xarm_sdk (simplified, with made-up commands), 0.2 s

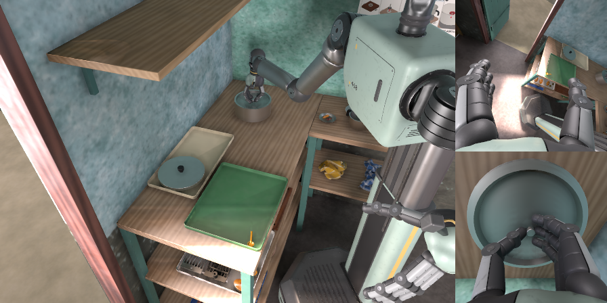R 266 -757 84, 8 -2 -100, 94 -32 9, 12, tips 0 -16 144, 23 10 145, 0 14 147, -23 7 145. L 332 448 526, 66 -40 -64, -30 -92 27, 126, tips 0 76 145, 23 -74 147, 0 -74 147, -23 -74 147. Base. Camera 609 730 1026, -10 -75 -65, -99 16 -4
right.set_servo_cartesian([266.2, -757.3, 83.9, 175.1, -0.2, 71.5])
right.set_gripper_position(84)
right.move_thumb(0.0, -16.3, 144.4)
right.move_index(23.0, 9.9, 145.3)
right.move_middle(0.0, 13.8, 147.1)
right.move_ring(-23.0, 7.1, 145.3)
left.set_servo_cartesian([331.6, 447.5, 525.7, 157.0, -46.3, -1.0])
left.set_gripper_position(850)
left.move_thumb(0.0, 75.7, 144.9)
left.move_index(23.0, -74.1, 146.5)
left.move_middle(0.0, -74.1, 146.5)
left.move_ring(-23.0, -74.1, 146.5)
base.move(0.0, 0.0, 0.0)

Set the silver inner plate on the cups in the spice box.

right.set_servo_cartesian([266.1, -757.1, 91.1, 175.0, -0.1, 71.5])
right.set_gripper_position(92)
right.move_thumb(0.0, -17.2, 144.4)
right.move_index(23.0, 10.6, 145.4)
right.move_middle(0.0, 14.3, 146.7)
right.move_ring(-23.0, 8.1, 145.3)
left.set_servo_cartesian([331.5, 447.7, 525.7, 156.9, -46.3, -0.9])
base.move(-0.1, 0.0, 0.0)
